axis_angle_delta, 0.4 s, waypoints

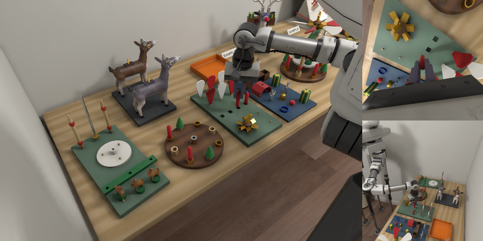R 707 -58 94, 0 0 -100, 51 86 0, 12. Base. Camera 43 370 679, 71 -22 -67, -33 -94 -4

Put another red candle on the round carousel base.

position: -10.3 10.6 0.7; rotation: 0.29 0.92 0.27 0.2; gripper: 0.0
base: 0.0 0.0 0.0
